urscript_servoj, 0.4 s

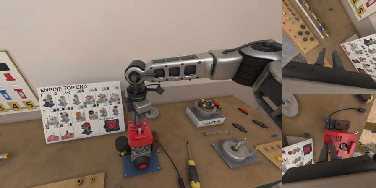R joints 103 22 -103 97 -79 81 143, 430 -48 211, 1 0 -100, -94 -35 0, 8. L joints 97 84 -76 96 -100 99 -126, 415 512 316, 23 18 -96, 70 -72 3, 24. Torso joints 450. Base. Camera 128 -14 543, 82 -13 -55, -16 -99 0
servoj([1.7968, 0.3799, -1.7984, 1.6965, -1.3832, 1.4051, 2.4935]) # right
rq_move(236) # right
servoj([1.6859, 1.4634, -1.3288, 1.6811, -1.7527, 1.7322, -2.1969]) # left
rq_move(200) # left
set_torso([0.450])
set_base([0.000, 0.000, 0.0000])

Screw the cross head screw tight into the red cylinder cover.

servoj([1.8104, 0.3761, -1.8154, 1.6953, -1.3721, 1.3928, 2.8778]) # right
rq_move(255) # right
